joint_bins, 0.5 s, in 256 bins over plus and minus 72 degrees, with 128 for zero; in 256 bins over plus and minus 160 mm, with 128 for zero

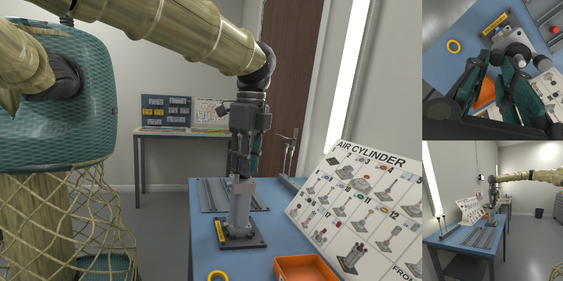R joints 126 73 53 115 98 84 -86, 624 -441 218, 0 0 -100, 82 57 0, 20. Torso joints 712. Base. Camera 471 -862 376, 16 96 -22, 99 -15 6

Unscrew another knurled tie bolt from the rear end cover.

129 129 128 129 128 129 146 79 127 128 128 128
